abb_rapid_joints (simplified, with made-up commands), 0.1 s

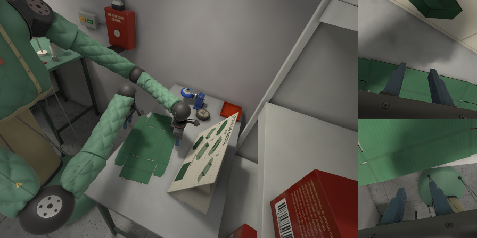R joints 62 14 -86 112 -114 97 -81, 523 160 86, -6 -1 -100, -4 -100 2, 41. L joints 45 32 -51 95 51 -98 48, 812 169 54, 7 -2 -100, 5 -100 2, 40. Torso joints 757. Base. Camera 853 -424 774, -7 72 -69, 96 23 14
T_ROB_R: MoveAbsJ [61.6,14.0,-86.2,112.3,-113.8,97.4,-81.4], v10, fine, tool0;
T_ROB_R: g_MoveTo 41.0;
T_ROB_L: MoveAbsJ [45.1,31.7,-50.8,94.8,50.6,-98.4,48.3], v10, fine, tool0;
T_ROB_L: g_MoveTo 40.0;
Set_torso [757.4];
Set_base [0.0,0.0,0.0];

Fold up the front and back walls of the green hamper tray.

T_ROB_R: MoveAbsJ [60.5,14.0,-87.2,111.6,-114.7,96.3,-81.6], v50, fine, tool0;
T_ROB_L: MoveAbsJ [44.6,31.4,-51.2,94.0,50.0,-97.6,48.1], v40, fine, tool0;
Set_base [0.0,-0.2,0.0];
